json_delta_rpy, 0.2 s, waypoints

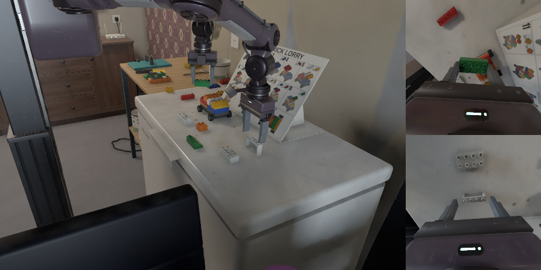R 506 -351 66, 0 0 -100, 2 100 0, 75. L 524 39 119, -1 0 -100, 82 -58 -1, 62. Base. Camera 6 -997 475, 40 79 -46, 89 -45 0

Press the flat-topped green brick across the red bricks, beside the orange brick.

{"right": {"position": {"x": -0.1, "y": 0.2, "z": -0.4}, "rotation": {"roll": 0.0, "pitch": 0.1, "yaw": 0.7}}, "left": {"position": {"x": 11.8, "y": -26.9, "z": -9.9}, "rotation": {"roll": -0.1, "pitch": -0.2, "yaw": 29.5}, "grip": 0.47}, "base": {"forward": -0.1, "left": 0.0, "turn_left": 0.0}}
